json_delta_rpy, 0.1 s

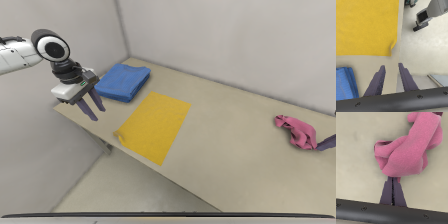R 391 -710 823, 0 0 -100, 75 -66 0, 3. L 464 284 981, 0 0 -100, -96 28 0, 40. Base. Head 0 50. Camera 148 0 1367, 64 0 -77, 0 -100 0

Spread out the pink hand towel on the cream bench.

{"right": {"position": {"x": -2.6, "y": 1.8, "z": 16.7}, "rotation": {"roll": 0.0, "pitch": -0.5, "yaw": 0.5}, "grip": 0.04}}
